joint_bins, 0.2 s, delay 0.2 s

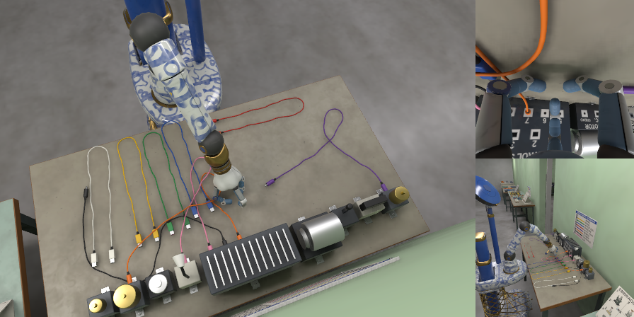R joints 14 22 25 119 -28 9 -44, 581 86 13, 53 15 -84, 14 96 26, 30, tips 0 -23 133, 19 12 133, -19 12 133. Torso joints 401. Base. Camera 866 -42 1086, -37 16 -92, 34 94 2

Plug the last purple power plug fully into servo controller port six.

138 124 140 126 133 136 122 54 128 128 128 128 128 128 128 128 128 128 128 128 128
